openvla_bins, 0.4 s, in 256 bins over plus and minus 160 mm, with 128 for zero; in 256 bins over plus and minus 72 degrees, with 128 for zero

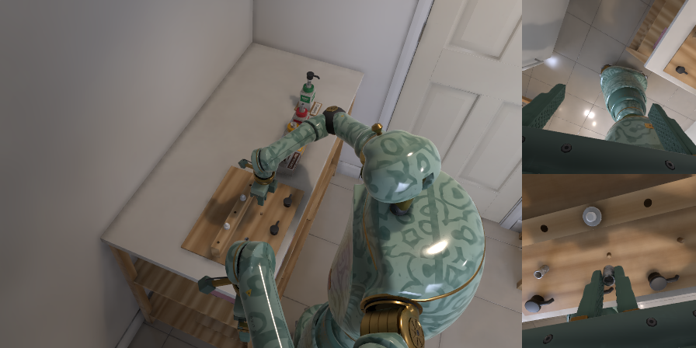R 4 89 1467, -4 63 77, 39 -70 60, 16. L -23 288 905, -3 63 78, 15 -76 63, 110. Base. Camera 1292, 3 -63 -77

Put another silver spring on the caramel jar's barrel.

149 73 100 128 128 128 27 128 128 128 128 128 128 255 128 128 128
